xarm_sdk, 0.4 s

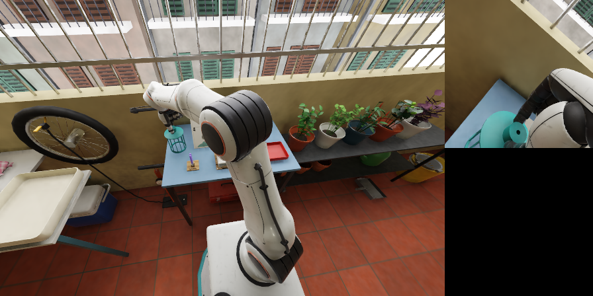R 680 328 1071, -1 -1 -100, 100 6 -1, 16, tips 21 40 176, 21 90 178, 9 64 88, -14 61 79, -31 59 72. Base. Head -9 49. Camera 19 146 1615, 65 -10 -75, -15 -99 0
arm.set_servo_cartesian([679.7, 328.3, 1071.3, -179.5, 0.5, 93.4])
arm.set_gripper_position(100)
arm.move_thumb(21.1, 39.6, 176.2)
arm.move_index(21.4, 90.2, 178.2)
arm.move_middle(9.5, 63.7, 88.4)
arm.move_ring(-14.4, 61.1, 79.3)
arm.move_little(-31.4, 59.2, 72.2)
base.move(0.0, 0.0, 0.0)
head.move(-8.6, 48.7)

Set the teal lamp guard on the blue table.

arm.set_servo_cartesian([680.2, 328.9, 1038.5, -180.0, 0.1, 93.3])
arm.set_gripper_position(4)
arm.move_thumb(22.3, 48.9, 174.1)
arm.move_index(22.5, 80.8, 176.0)
arm.move_middle(9.4, 63.8, 88.5)
arm.move_ring(-14.6, 61.5, 78.8)
arm.move_little(-30.7, 59.2, 72.2)
head.move(-8.7, 48.7)
